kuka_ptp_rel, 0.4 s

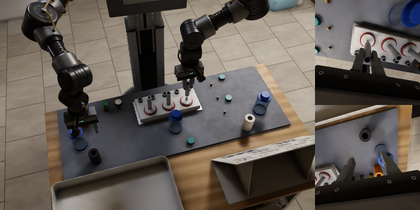R joints 102 24 -124 65 -68 22 -54, 642 -317 189, 0 0 -100, 10 -99 0, 63. L joints 100 15 -113 108 -68 3 8, 470 113 159, 0 0 -100, 10 -99 0, 18. Torso joints 845. Base. Camera 1305 -131 1200, -59 8 -81, 16 99 -3

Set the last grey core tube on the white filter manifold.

R: PTP_REL {A1 0.01, A2 -0.06, A3 0.01, A4 0.01, A5 -0.03, A6 -0.01, A7 0.06}
L: PTP_REL {A1 -1.71, A2 -0.21, A3 -0.73, A4 -0.91, A5 0.67, A6 -1.57, A7 -0.72}
L: GRIP(0.1)
